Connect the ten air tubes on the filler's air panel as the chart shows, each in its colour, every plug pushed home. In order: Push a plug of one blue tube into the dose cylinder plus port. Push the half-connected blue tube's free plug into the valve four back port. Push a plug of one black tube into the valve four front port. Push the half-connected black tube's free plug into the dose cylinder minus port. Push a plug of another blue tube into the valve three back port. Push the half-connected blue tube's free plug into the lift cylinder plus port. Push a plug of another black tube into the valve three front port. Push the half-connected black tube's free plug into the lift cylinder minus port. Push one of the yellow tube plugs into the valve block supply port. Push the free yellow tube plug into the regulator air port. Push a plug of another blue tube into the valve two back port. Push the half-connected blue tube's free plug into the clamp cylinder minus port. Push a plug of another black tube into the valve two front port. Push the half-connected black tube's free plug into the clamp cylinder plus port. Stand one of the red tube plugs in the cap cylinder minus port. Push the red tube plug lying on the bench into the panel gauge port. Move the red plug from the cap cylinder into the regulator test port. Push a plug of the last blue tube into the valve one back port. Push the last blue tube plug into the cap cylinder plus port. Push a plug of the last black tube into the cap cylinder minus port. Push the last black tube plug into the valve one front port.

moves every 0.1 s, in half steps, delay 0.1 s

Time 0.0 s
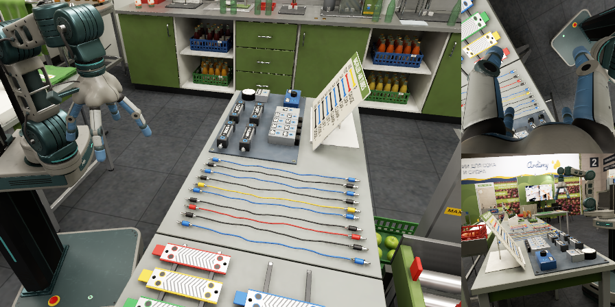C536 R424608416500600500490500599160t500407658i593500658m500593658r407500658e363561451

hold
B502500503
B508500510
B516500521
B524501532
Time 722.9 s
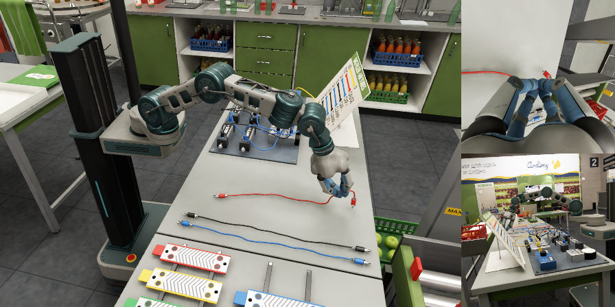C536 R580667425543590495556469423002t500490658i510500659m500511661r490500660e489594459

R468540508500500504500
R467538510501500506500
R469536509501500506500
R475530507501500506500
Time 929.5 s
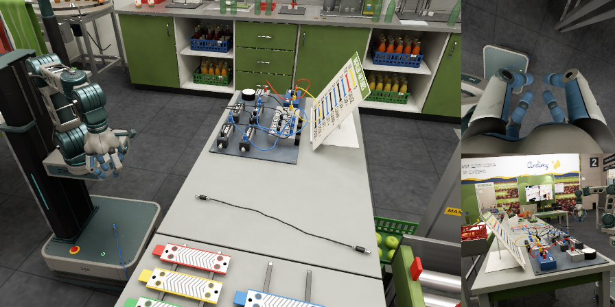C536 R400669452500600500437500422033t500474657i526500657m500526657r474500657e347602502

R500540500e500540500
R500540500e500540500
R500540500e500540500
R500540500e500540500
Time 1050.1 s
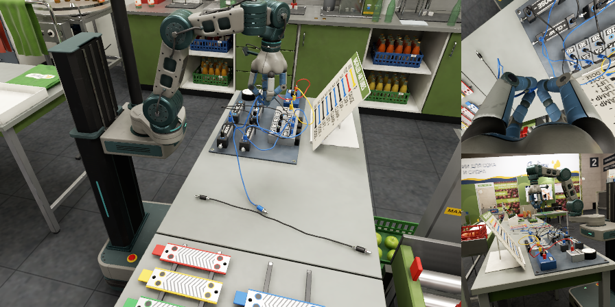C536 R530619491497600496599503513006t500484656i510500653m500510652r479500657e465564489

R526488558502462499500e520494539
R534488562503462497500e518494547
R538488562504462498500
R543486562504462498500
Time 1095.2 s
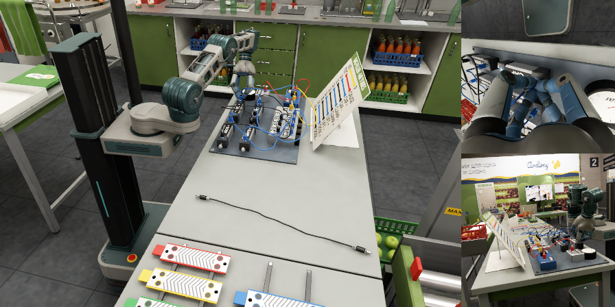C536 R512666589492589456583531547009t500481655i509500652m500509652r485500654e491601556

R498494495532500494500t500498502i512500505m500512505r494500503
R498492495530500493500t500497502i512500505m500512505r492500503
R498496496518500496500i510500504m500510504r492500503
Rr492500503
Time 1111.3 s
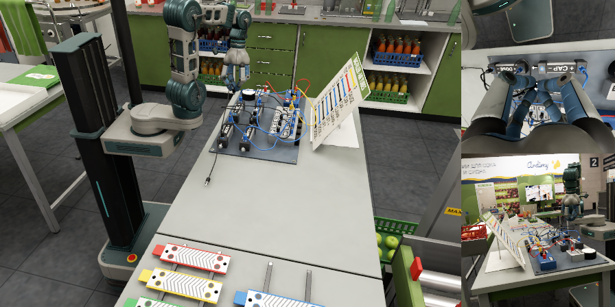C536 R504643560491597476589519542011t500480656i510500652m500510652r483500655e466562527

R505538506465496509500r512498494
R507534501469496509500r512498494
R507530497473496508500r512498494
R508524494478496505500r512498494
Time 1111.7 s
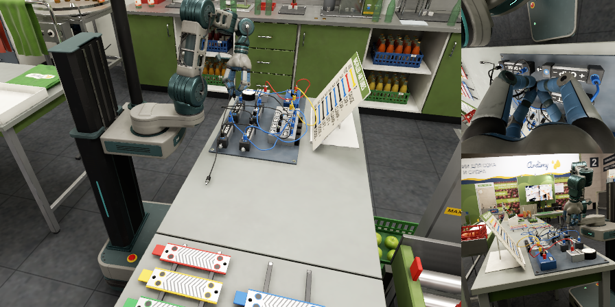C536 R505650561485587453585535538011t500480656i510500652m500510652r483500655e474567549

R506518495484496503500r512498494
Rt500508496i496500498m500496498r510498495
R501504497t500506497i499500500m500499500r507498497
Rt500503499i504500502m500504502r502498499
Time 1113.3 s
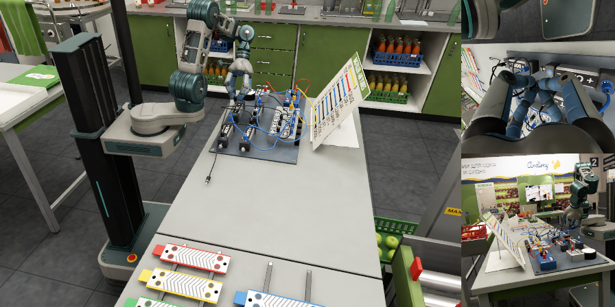C536 R506653559484582445584540536016t500479656i514500654m500514654r482500656e475569556

Rr503498498
Rr504498498
R498510501t500505498i499500500m500499500r505498498
R497526503r505498498
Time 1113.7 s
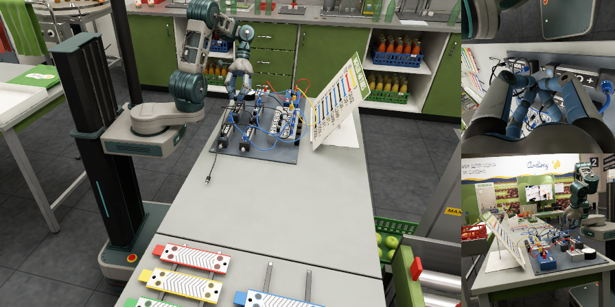C536 R506653560484582445584540536015t500480656i514500654m500514654r482500655e475569555

R495536502m500498500r506498498
R496536502500502500500t500507497i496500498m500496498r508498496
R498530501t500508496i494500497m500495497r510498495
R500524500t500510496i493500496m500493496r512498494
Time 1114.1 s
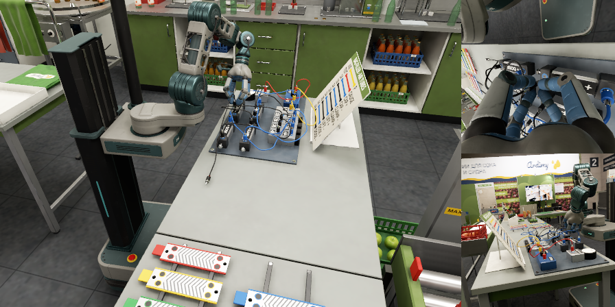C536 R505661560484582444584540535013t500480656i512500653m500512653r482500655e477571554

R502516499t500511495i492500496m500492496r514498493
R502510499t500512494i491500495m500491495r516498492
R500508500t500509495i495500497m500495497r512498494
R500508500t500505498i501500501m500502501r505498498
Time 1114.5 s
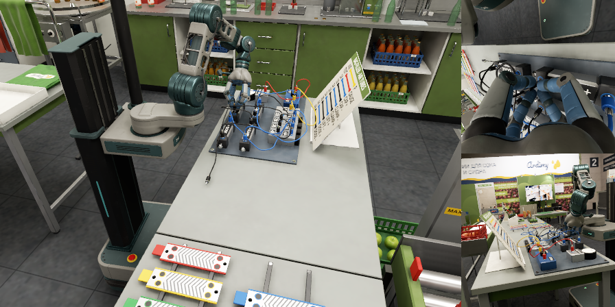C536 R505664560484582445584540536010t500481656i510500652m500510652r483500655e478572554

Rt500504498i503500501m500503501r504498498
Rr504498498
Ri501500500r505498498
Rr505498498
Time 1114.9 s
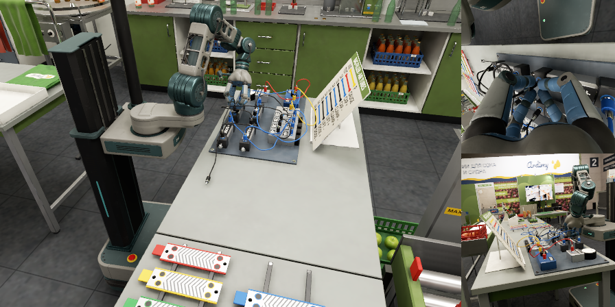C536 R505665560484582445584540536014t500480656i513500653m500513653r482500655e478572553

Rr505498498
Rr505498498
R500502500r505498498
R500504500r505498498
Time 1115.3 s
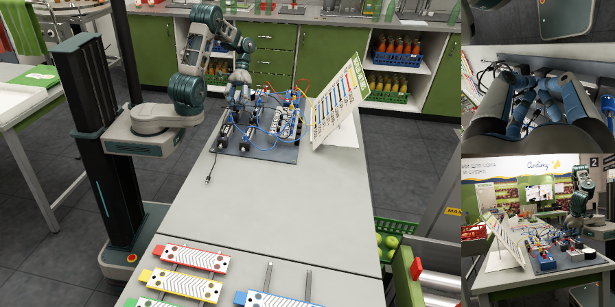C536 R505665560484582445584540536014t500480656i513500653m500513653r482500656e478572553

Rr505498498
hold
hold
R500504500
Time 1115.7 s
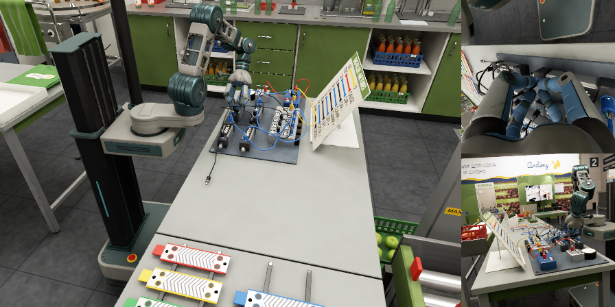C536 R505665560484582445584540536013t500481656i513500653m500513653r482500656e478572553

R500506500
Ri499500500m500499500r507500497
Rt500506498i496500499m500496499r509500496
Rt500507497i494500497m500494497r512500494
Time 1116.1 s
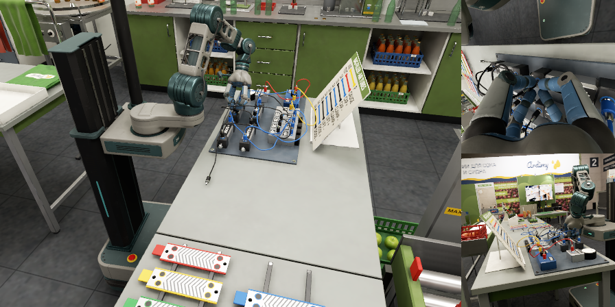C536 R505666560484582445584540535013t500481656i513500653m500513653r482500656e478573554

Rt500509496i493500496m500493496r513500493
Rt500512494i489500493m500489493r518500490
R501504497t500519489i480500486m500480486r528500482
R501506497t500519489i480500486m500480486r528500482
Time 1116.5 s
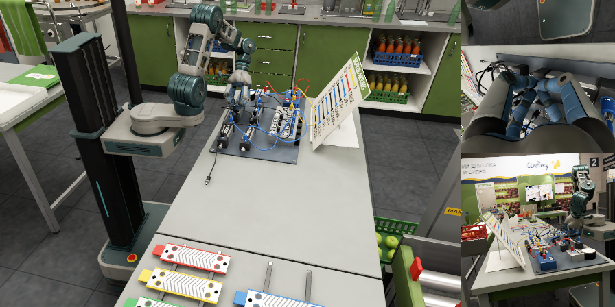C536 R505666560484582445584540535008t500482655i510500652m500509651r483500655e478573554

R500508500t500519489i480500486m500480486r528500482
R500508500503498501500
R501502497514498496500
R500498496525500491500t500518490i481500487m500481487
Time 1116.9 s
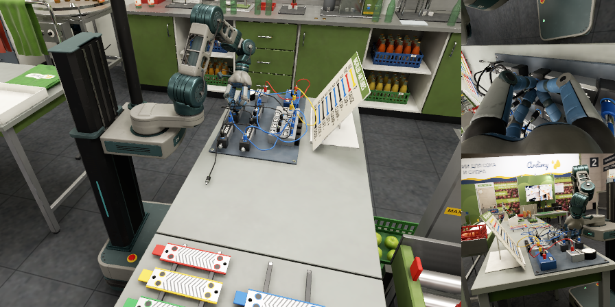C536 R505667560484583446584540537007t500483654i509500651m500509651r485500654e478572551

R499494494531502491500t500513494i488500492m500488493r519500489e477476409
R498492496532500493500t500503500i501500501m500502501r505500498
R498490495532500492500t500496503i512500506m500512506r494500503
R498490495529500491500t500495503i512500506m500513506r492500504
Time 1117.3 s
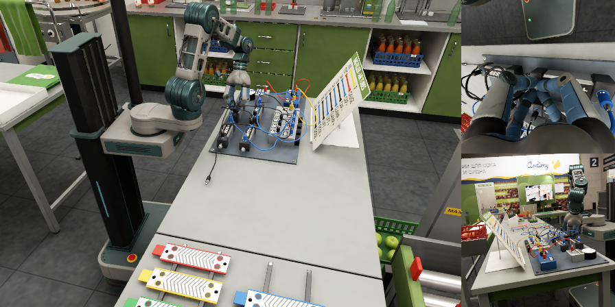C536 R505666560490593464586526544009t500482656i511500653m500510652r485500655e473567534

R498492495520500496500t500495502i510500504r492500503
Rm500505502r493500503
Rr495500501
Ri495500500m500495500r499500500
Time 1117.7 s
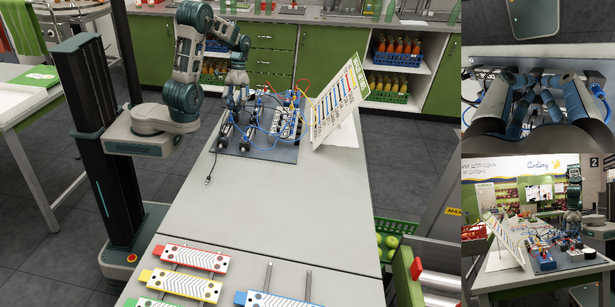C536 R504665560493597475587518546026t500477658i522500657m500522657r477500658e471565528

Rt500501499i495500500r502500499
Ri495500500r502500499
Rt500507498i494500497m500494497r510500497
Rt500515493i482500489m500482489r522500489
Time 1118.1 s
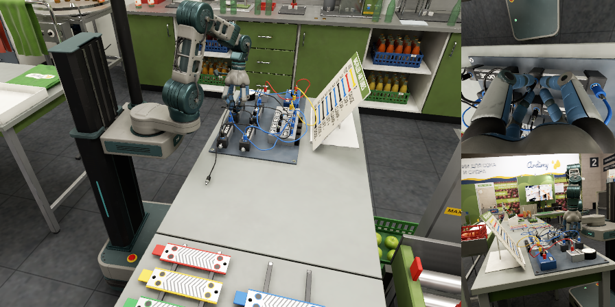C536 R504665560493597475587518546021t500477657i517500657m500517657r477500658e471565527

Rt500522488i472500480m500472480r532500480
R500502500t500522487i474500481m500474481r533500478
R500504500t500521488i477500484m500477484r532500479
R500508500t500520489i478500485
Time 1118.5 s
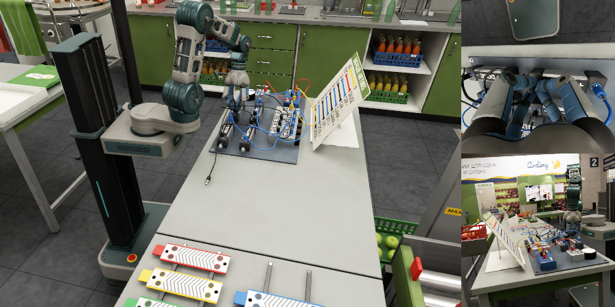C536 R504665560493597475587518546008t500482656i509500652m500509652r481500656e471565528

R500512500
R499514498
R499516498
R499518498500500500500
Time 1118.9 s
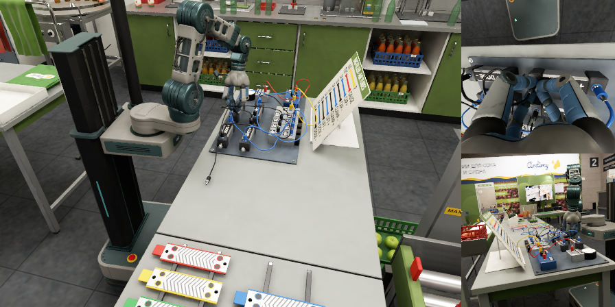C536 R504666559493597475587518546007t500482655i509500652m500509652r482500656e471565528

R499520498
R499516498
hold
hold
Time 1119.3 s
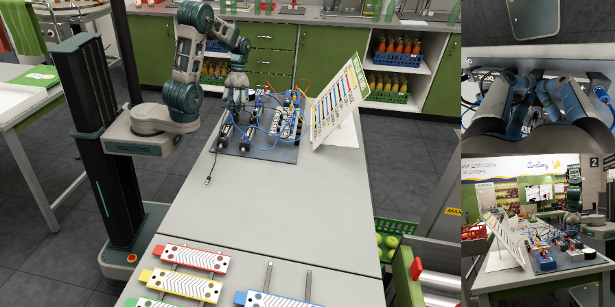C536 R504667559493596475587518546007t500482655i509500652m500509652r482500656e471565529

R500508500t500517491i482500487m500481487r528500483
R500504500t500512494i487500492m500487492r520500489
R500504500t500504498i495500497m500495497r507500497
Rt500499500i501500500m500501500r499500500
Rt500498500i502500500m500502500r498500500
hold
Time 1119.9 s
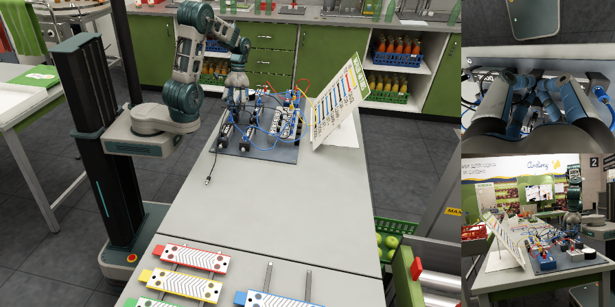C536 R504667560493597475587518546013t500480656i512500653m500511654r479500656e471565528

hold
R499498498t500496500i506500500m500506500r497500500
R501474497t500493501i510500502m500511502r495500500
R502446495t500492501i511500503m500512503r493500500
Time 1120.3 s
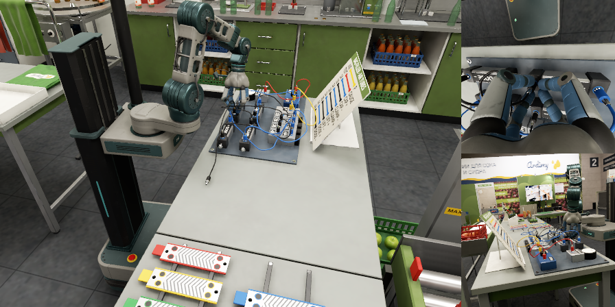C536 R504665559493597475587519546021t500476656i516500654m500516654r476500656e470565527

R505418491504500498500t500497501i509500503m500510503r496500501
R506400484505502498500t500500501i506500503r499500501
R507396466510512498500i504500502m500504502
R505404452514524496500m500502501
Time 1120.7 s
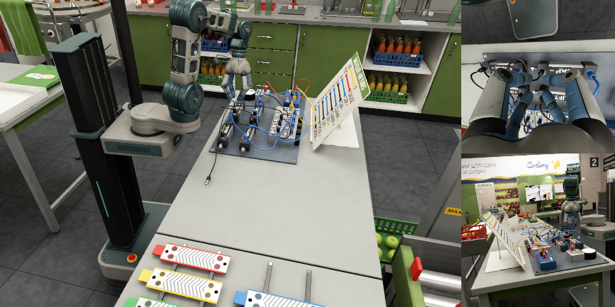C536 R506645556494598480589515544034t500473657i525500657m500526657r473500657e464562517

R502426445513544494500i502500500
R495448445510560493500
R494464446508568494500i501500500
R491470445508570494500
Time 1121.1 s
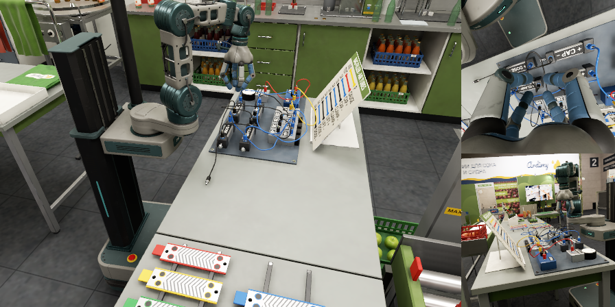C536 R505633544493599492600507507035t500473657i527500657m500526657r473500657e454561504

R488476444508568492500
R486480445507568490500
R484484444504568489500e446508456
R482486445503568488500
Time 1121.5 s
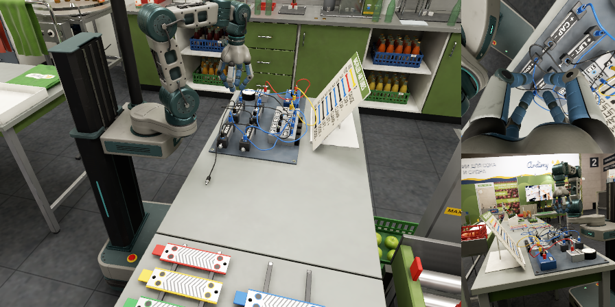C536 R503628532498600499590501457035t500473657i527500657m500527657r473500657e442562494

R481488443503568488500
R480492445501568487500
R477496444499568487500
R477498443496568486500
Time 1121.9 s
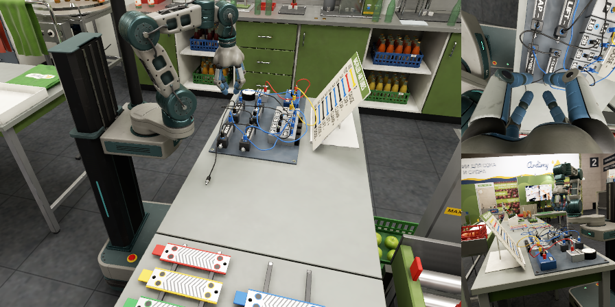C536 R499626520509600500558495418035t500473657i527500657m500527657r473500657e432566485

R477500443492568486500
R477504444490568487500
R476506445488568488500
R475508443485566487500e507482490
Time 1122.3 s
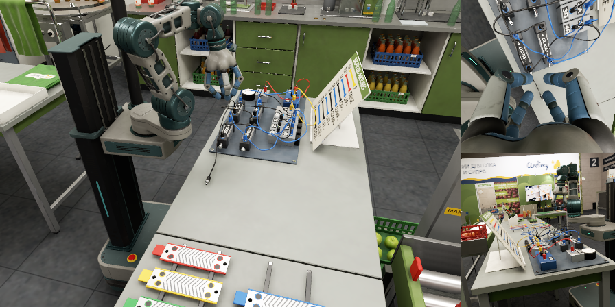C536 R494626508516598489509487401035t500473657i527500657m500527657r473500657e435566475

R475510443482566488500e492476508
R472512442481568491500e487478525
R473516444479566492500e488482536
R474518446479562492500e493488543
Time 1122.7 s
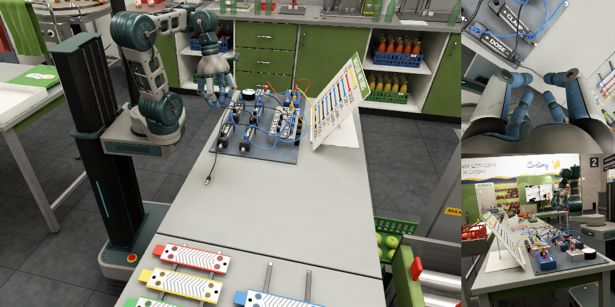C536 R488629494513594468460476412035t500473657i527500657m500527657r473500657e432562478

R475518454481552496500e502494539
R481516462484542498500e509498531
R483514466485536500500e505500537
R478522461480538500500e510504537
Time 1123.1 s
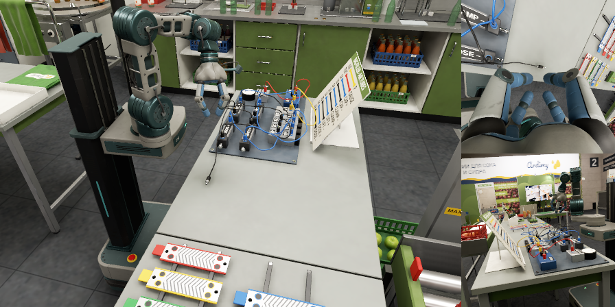C536 R483632485502589454432467434035t500473657i527500657m500527657r473500657e432561486

R470536448472544501500e529504526
R466552438465538505500e537502519
R463570437459520507500
R460580445460506509500
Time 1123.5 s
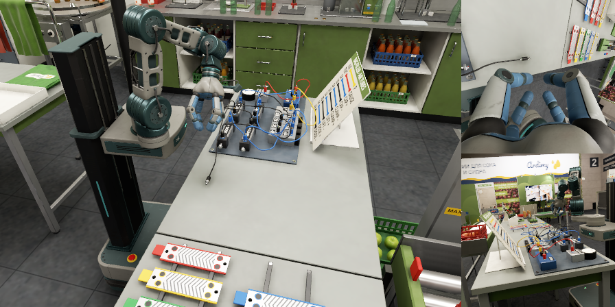C536 R476643472486574434420453463035t500473657i527500657m500527657r473500657e439562492

R469582464464500507500
R484574479474500505500
R491562491486500504500
R494544496495500502500
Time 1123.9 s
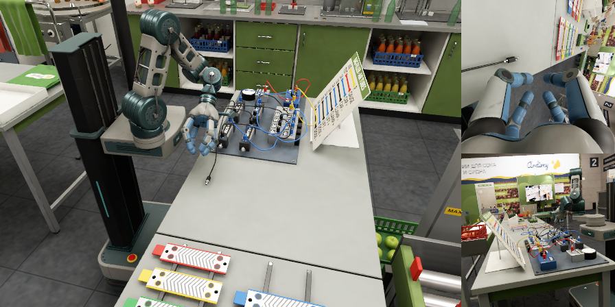C536 R471658466482558420422442475035t500473657i527500657m500527657r473500657e448568504

R498520501
R501504502
hold
hold
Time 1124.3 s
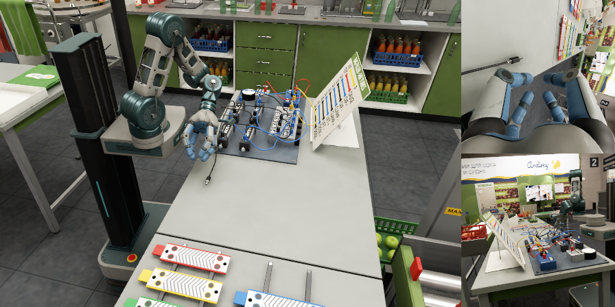C536 R471661466482557420422442476035t500473657i527500657m500527657r473500657e449569506

R517508488502498499500
R533518476502496499500
R539534470502494499500
R535546471500494500500
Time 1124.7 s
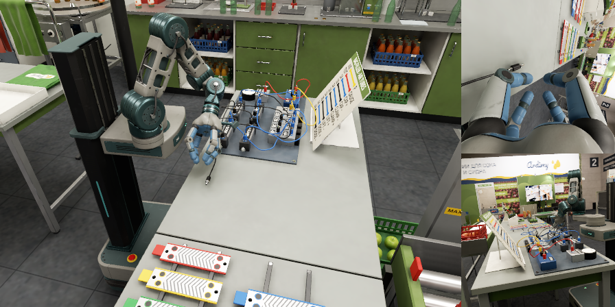C536 R477665462484558420423442473035t500473657i527500657m500527657r473500657e454571506

R521550478500496500500
R510550487
R502540495
R501528497t500501500
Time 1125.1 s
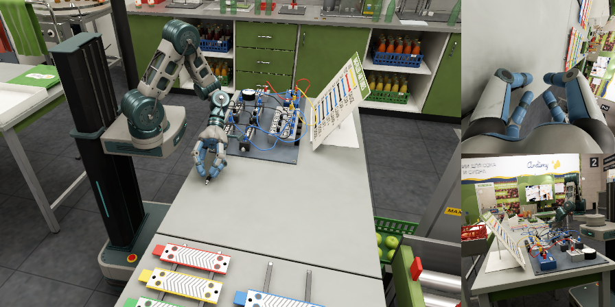C536 R480675458485558420423442472035t500473657i527500657m500527657r473500657e461577509

R500520500t500504499i494500498m500495498r506500498
R500516500t500503500i497500500m500498500r503500500
R500516500t500503499i493500498m500493498r506500498
R500516500t500506498i488500495m500487495r510500496
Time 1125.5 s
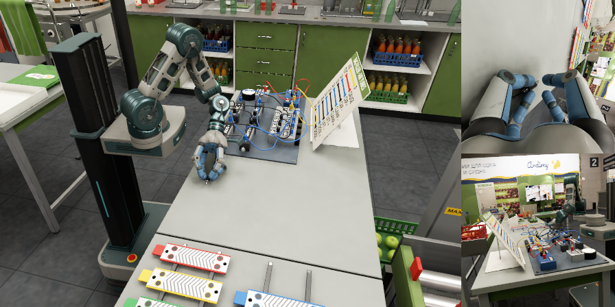C536 R480678458486558419423442472025t500480656i523500657m500523657r480500655e463579510

Rt500508496i483500492m500483492r514500493
R500512500t500506497
R500500500i493500496m500493496
R500476500
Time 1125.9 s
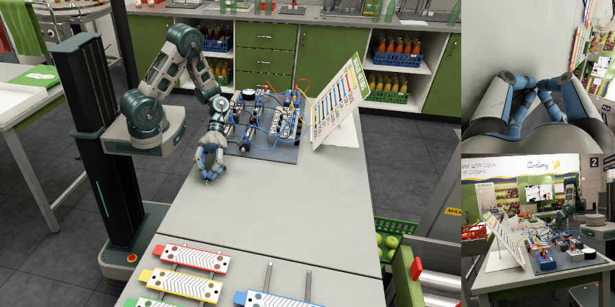C536 R480678458486558420423443472010t500481654i511500651m500511651r482500654e463579510

R500466500
R500478500t500503499i502500501m500502501r506500497
Rt500502499i504500502m500504502r504500498
Rt500500501i506500503m500506503r501500500
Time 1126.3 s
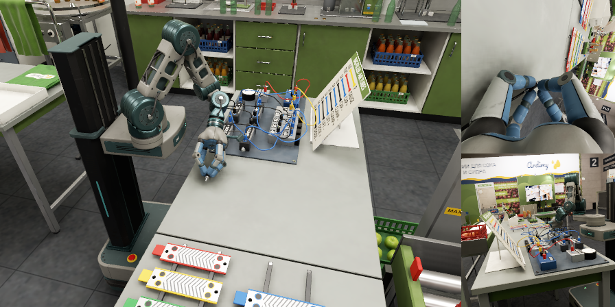C536 R480674458486558420423442472013t500480655i513500652m500512652r481500654e460576508

Rt500501500
R503488503504498498500t500502499i502500501m500502501r503500499
R513468510510498498500t500503499r504500499
R521444517516494497500
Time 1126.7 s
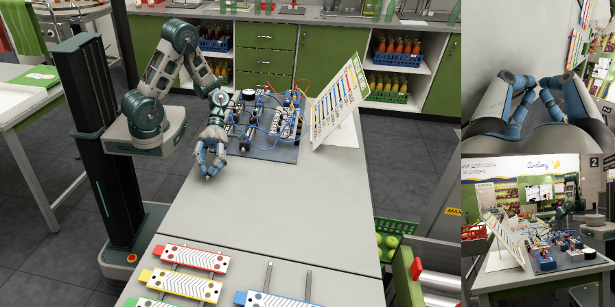C536 R481671459487561422423444469018t500479656i516500654m500516654r480500655e458573506

R530428524521490497500
R535420528523484497500t500504499i498500500m500498500r505500498
R536416532525478498500t500505498i496500499m500497499r507500497
R533422531523474498500t500506497i495500498m500495498r509500496
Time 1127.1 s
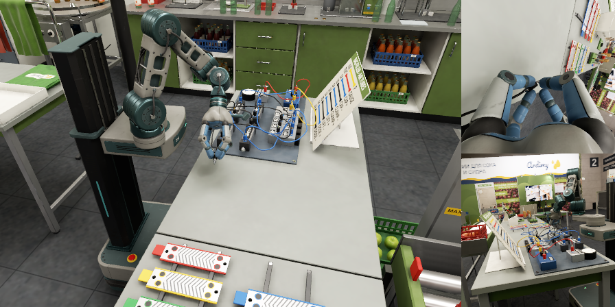C536 R488655466497574433427452451016t500480656i515500654m500515653r481500655e443564495

R529432526520470500500t500507497i494500497m500494497r511500495
R525442522516466502500t500508496i494500497m500494497r512500494
R522450521512464503500t500509496i494500497m500493497r514499493
R519456518510464502500
